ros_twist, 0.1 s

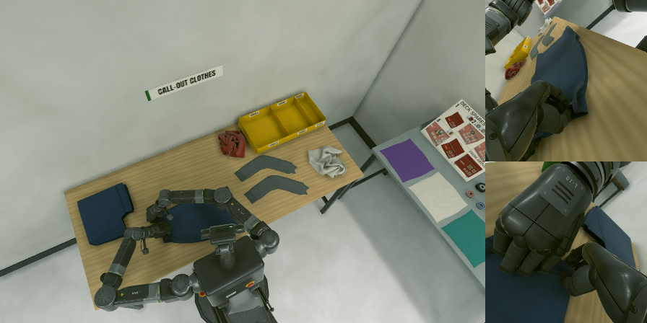R 497 231 14, 0 -8 -100, 0 100 -8, 6, tips 17 43 118, 21 62 123, 4 66 123, -12 68 122, -28 70 109. L 392 232 16, 0 -8 -100, 0 100 -8, 3, tips 15 -46 118, 20 -62 123, 4 -66 123, -12 -68 122, -28 -70 109. Base. Camera -162 100 1736, 40 -25 -88, -46 -89 4

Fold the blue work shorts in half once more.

right_twist: {linear: {x: 0.000, y: 0.000, z: 0.000}, angular: {x: 0.00, y: 0.00, z: 0.00}}
right_gripper: {position: 0.010}
right_thumb: {thumb_x: 0.000, thumb_y: 0.000, thumb_z: 0.000}
right_index: {index_x: 0.000, index_y: -0.011, index_z: 0.002}
right_middle: {middle_x: 0.000, middle_y: 0.000, middle_z: 0.000}
right_ring: {ring_x: 0.000, ring_y: -0.014, ring_z: 0.001}
right_little: {little_x: -0.001, little_y: -0.023, little_z: 0.000}
left_twist: {linear: {x: 0.000, y: -0.008, z: 0.001}, angular: {x: 0.00, y: 0.00, z: 0.00}}
left_gripper: {position: 0.008}
left_thumb: {thumb_x: 0.003, thumb_y: 0.014, thumb_z: -0.002}
left_index: {index_x: 0.000, index_y: 0.000, index_z: 0.000}
left_middle: {middle_x: 0.000, middle_y: 0.011, middle_z: -0.002}
left_ring: {ring_x: 0.000, ring_y: 0.020, ring_z: 0.001}
left_little: {little_x: 0.000, little_y: 0.022, little_z: 0.000}
cmd_vel: {linear: {x: 0.000, y: 0.000}, angular: {z: 0.00}}
